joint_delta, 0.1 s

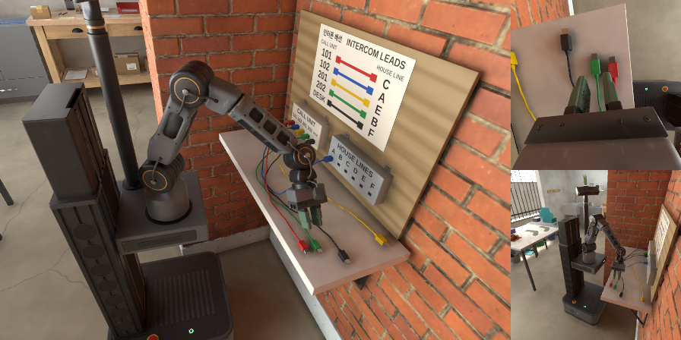R joints 25 16 111 -48 42 91, 451 -283 66, 8 -58 -81, -99 -13 0, 24. Torso joints 399. Base. Camera 116 -806 679, 24 77 -59, 96 -26 5

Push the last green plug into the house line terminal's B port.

R501508496494501508500 B500500500
